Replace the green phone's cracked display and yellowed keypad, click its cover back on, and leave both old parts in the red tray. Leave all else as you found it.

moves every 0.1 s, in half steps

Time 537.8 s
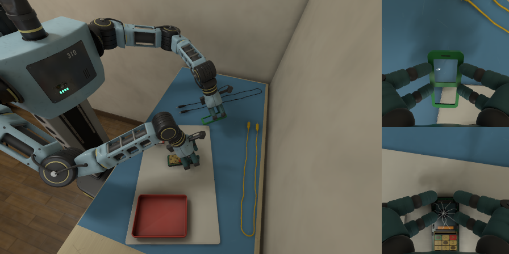C550 R507649338543590507516500401019t519483609i519518608m481520609r481480610e412617309 L534642384534593485516478404034t519525610i519475611m481475611r481525610e477589459

Rt500509492i500485488m500483487r500517486
R496492499t500506495i500490493m500484489r500516488
R496482499t500497503i500507506m500496500r500503499
R496470499r500504500
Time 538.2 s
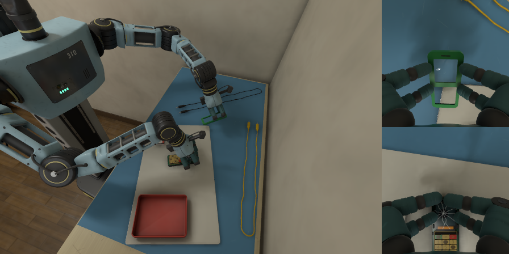C550 R507649338543590507516500401003t519488606i519507602m481520609r481480610e412617309 L534642384534593485516478404034t519525610i519475611m481475611r481525610e477589459

R498464498m500495499r500505499
R498470498m500494498
Rr500506498
Rm500493497r500507497
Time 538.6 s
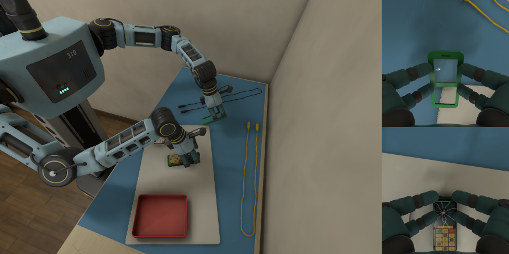C550 R507644337543590507516500401016t519484609i519517609m481520611r481480611e413615309 L534642384534593485516478404034t519525610i519475611m481475611r481525610e477589459

hold
Rm500492496r500508496
Rr500508495
R496498497500502500500m500491495r500509495
R491496484500506500500r500509494
R487494465500510500500m500490494r500510494
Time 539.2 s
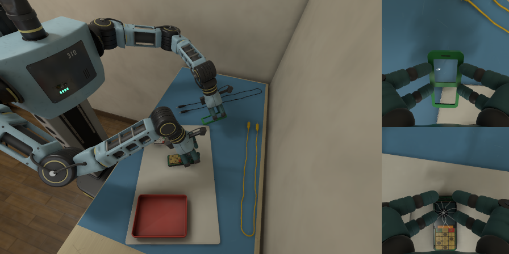C550 R507644337543590506515500401017t519484609i519517609m481520611r481480611e413615308 L534642384534593485516478404034t519525610i519475611m481475611r481525610e477589459

R477490436500518500500r500510493e479508473
R469488412500526500500m500489493r500511493e471510463
R464488390500534500500r500511492e464510456
R460488379500536500500m500488492r500512492e461508451
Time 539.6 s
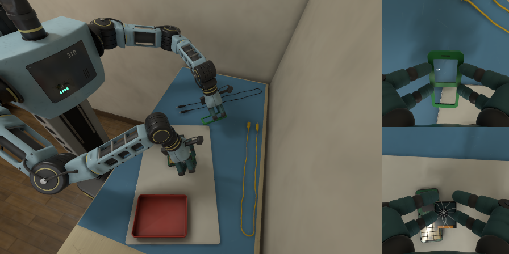C550 R503642326544590502504500400017t519484609i519517609m481520611r481480611e409616303 L534642384534593485516478404034t519525610i519475611m481475611r481525610e477589459

R459490373500538500500r500512491e461504451
R457492371500536500500m500487491r500513491e459502451
R458494369500536500500e460500455
R457496371498534502500m500486490r500514490e462498457
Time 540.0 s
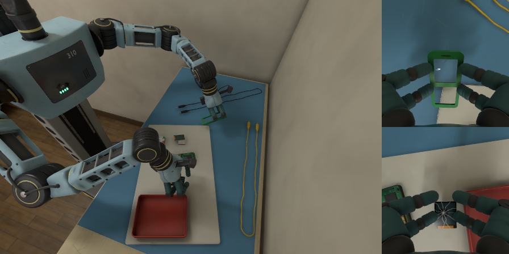C550 R498641306544590494485501401017t519484609i519517609m481520611r481480611e403617295 L534642384534593485516478404034t519525610i519475611m481475611r481525610e477589459

R459498375498532502500e463496462
R461500382498530502500m500485489r500515489e466496466
R467500401500524500500
R475500425500520500500m500484488r500516488
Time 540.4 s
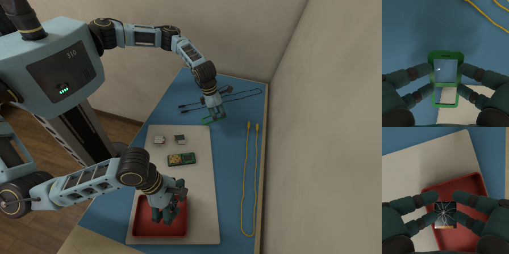C550 R492641288542590487469500405017t519484609i519517609m481520611r481480611e397617290 L534642384534593485516478404034t519525610i519475611m481475611r481525610e477589459

R483500454
hold
Rm500483487r500517487
Rm500483486
